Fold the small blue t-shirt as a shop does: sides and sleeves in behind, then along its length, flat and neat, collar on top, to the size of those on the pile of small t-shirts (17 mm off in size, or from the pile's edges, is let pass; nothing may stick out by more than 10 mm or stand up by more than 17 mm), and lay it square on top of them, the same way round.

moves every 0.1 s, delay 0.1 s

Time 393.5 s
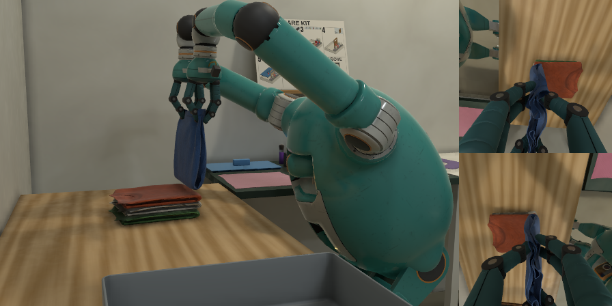C508 R470525606497600495592504538002t500488646i512507648m488508648e481496676 L483525577495600501408496461001t500511646i512493649m488494648e513475507

R504506501501500498500 L505505501501500498500
R503506500501500498500 L504505500501500498500
R502505500501500497500 L502506500501500498500
R501505500 L500506500501500498500
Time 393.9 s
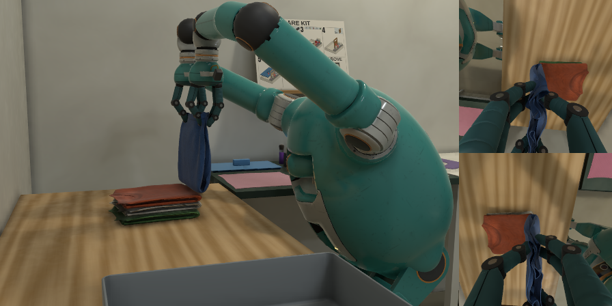C508 R471527606501600496592501538002t500488646i512507648m488508648e480497676 L484527577498600503408499461001t500511646i512493649m488494648e513476506

R499506500501500498500 L499506500501500498500
R498507500 L499506499501500498500
R497507499501500499500 L498507499
R497506499501500498500 L496506498500500498500
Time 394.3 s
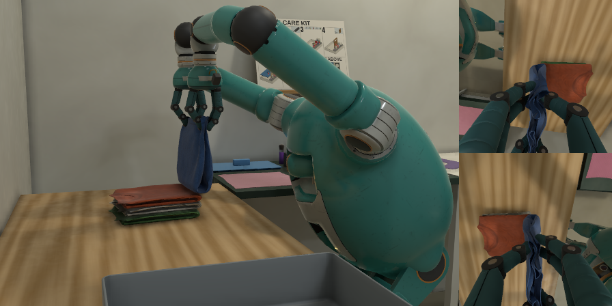C508 R471530606503600498592498538002t500488646i512507648m488508648e480498676 L484530577500600504408502461001t500511646i512493649m488494648e511478505

R496505498 L495505498
R495504498501500498500e499499498 L495504498501500498500
R494502498501500498500 L495503498502500498500
R493501497501500497500 L493502497502500497500
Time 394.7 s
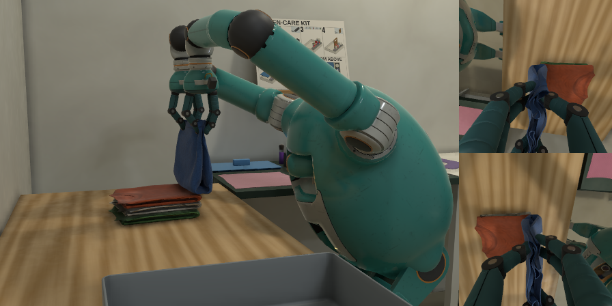C508 R469532605506600499592495538002t500488646i512507648m488508648e479498675 L482532576503600505408505461000t500511646i512493649m488494648e510480505

R491502496501500497500 L490501496501500497500
R489502495501500497500 L489501495501500497500
R488501495501500497500e495498489 L488501495501500497500
R488501494501500497500e496497490 L487502494501500497500
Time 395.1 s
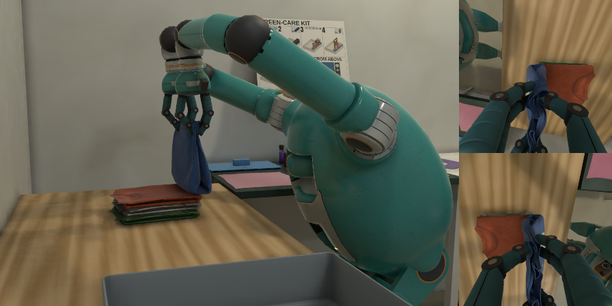C508 R464532603511599501592490538002t500488646i512507648m488508648e477499671 L477532574508599507408510462000t500511646i512493649m488493648e508482505

R487501494501500497500e497495490 L487502494501500497500
R487501495502499497500e496497489 L487502494501500497500
R487501495502499498500e497495489 L487501495501501497500
R488502494501500498500e497496489 L488502494501500498500
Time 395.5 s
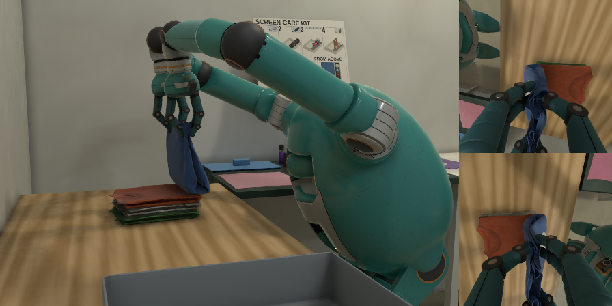C508 R459533601515599503591485539002t500488646i512507648m488508648e475497666 L472533572513599509409515462000t500511646i512493649m488493648e506485506

R488502494501500498500e497497490 L488503495501500498500
R488504495501500498500e497497490 L487504495501500498500
R487504495501500498500e498494489 L487504495501500498500
R487505495501500498500e498495489 L487505494501500498500
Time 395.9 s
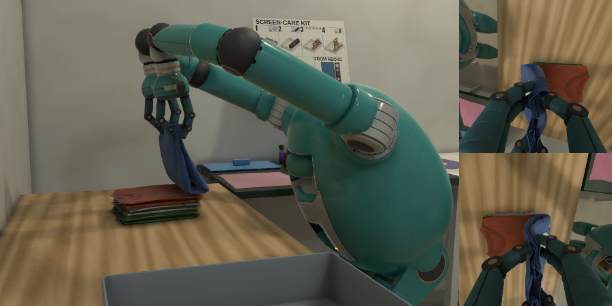C508 R454534599518598504591482538002t500488646i512507648m488508648e474495662 L466534570516598510409518462000t500511646i512493649m488493648e504488507

R487505494501500498500e496500488 L487505494501500498500
R487506494500500498500e495503488 L487506495501500498500
R487507494500500498500 L487507495500500498500
R488507495501500498500 L488507495500500498500
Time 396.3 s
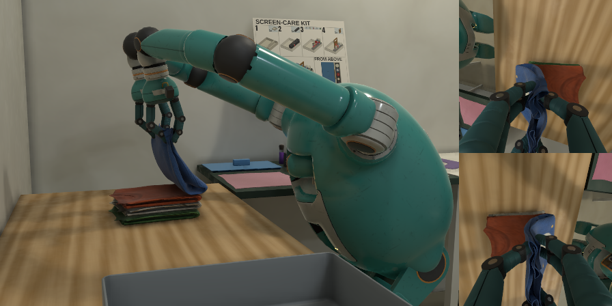C508 R448537596521598505590478538002t500488646i512507648m488508648e472496656 L461537567519598512410522463000t500511646i512493649m488493648e502492509

R489507495501500498500 L489507495501500498500
R489508495501500498500 L489508495501500498500
R489508496 L489507495
R490508496501500499500 L490507496500500499500
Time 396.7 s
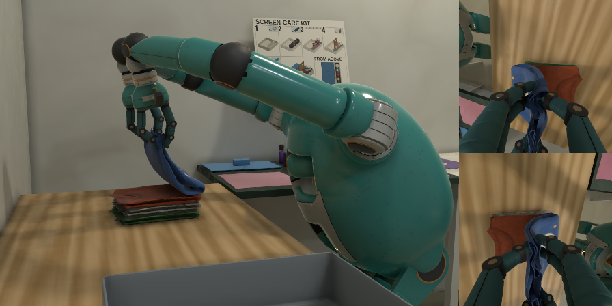C508 R443540594524597506589475537002t500488646i512507648m488508648e470498651 L456540565521597513410525463000t500511646i512493649m488493648e500495511

R490508496 L490509496501500499500
R490509496501500499500 L490510496501500499500
R490509496500500499500 L490509495500500499500
R491510496500500499500 L491509496500500499500
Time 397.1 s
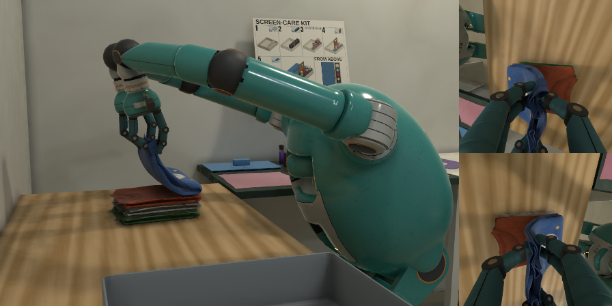C508 R439544592526596507589473537002t500488646i512507648m488508648e468501647 L452544563523596513411526463000t500511646i512493649m488493648e499498513

R491510496500500499500 L491510497501500499500
R491511496501500498500 L491511496501500499500
R492511496 L492511496500500498500
R494509497 L494509497
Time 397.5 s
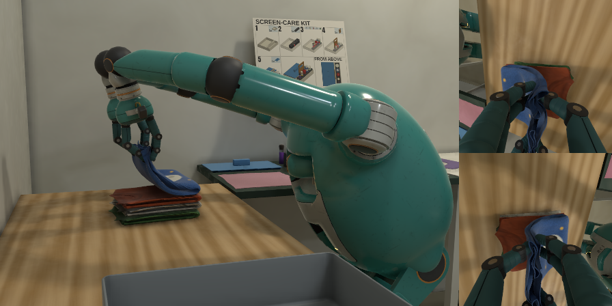C508 R435548591528596508588471537002t500488646i512507648m488508648e467504643 L448548562525596514411529464000t500511646i512493649m488493648e497502516

R497504499
hold
hold
hold
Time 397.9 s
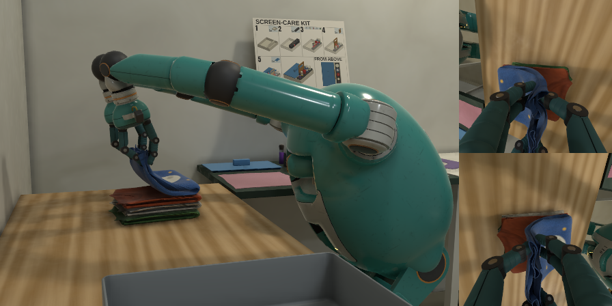C508 R435549591528596508588471537002t500488646i512507648m488508648e466504642 L447549562526596514412529463000t500511646i512493649m488493648e497503517

hold
R497505499500500499500e500499496 L498505499501500499500
R495510498501499498500 L495511498
R493512497501499498500 L494514498
R494512498501500498500 L495513498500500498500
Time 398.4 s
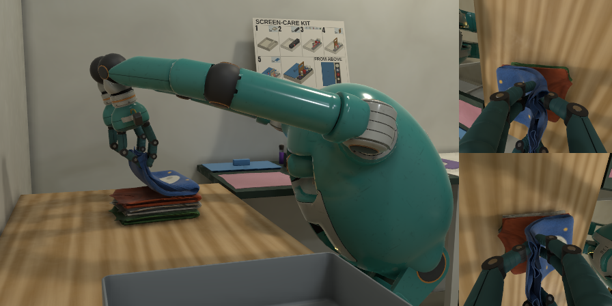C508 R433552590529595509588470537002t500488646i512507648m488508648e466505639 L446552561526595515412530464000t500511646i512493649m488493648e496505518

R495511499 L496512498
R496511498500500499500 L496511499501500499500
R496510498500500499500 L496510499501500499500
R496510498 L496510499
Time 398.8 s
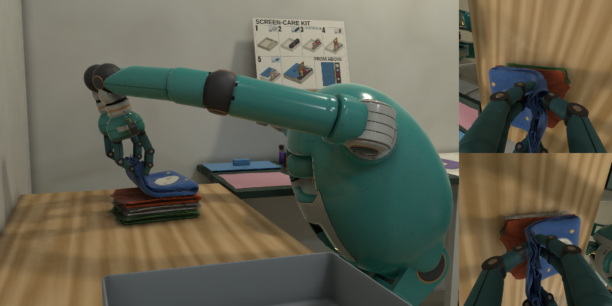C508 R431557589531595509587468537002t500488646i512507648m488509648e465508636 L444557561528595516412532464000t500510646i512493649m488493648e495509520

R497509499 L497509499
R497509499501500499500 L497509498
R497508499 L497509499
R498508499 L498508499500500499500
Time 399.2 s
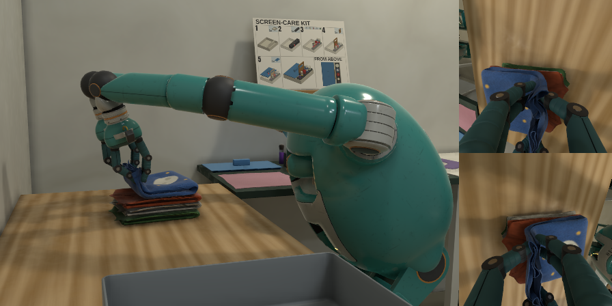C508 R430560589532594510587466537002t500488646i512507648m488508648e465511634 L443561560529594516413533464000t500510646i512493649m488493648e495512522

R498508499 L498507499
R499507499 L499507499
R499504499
L500501500
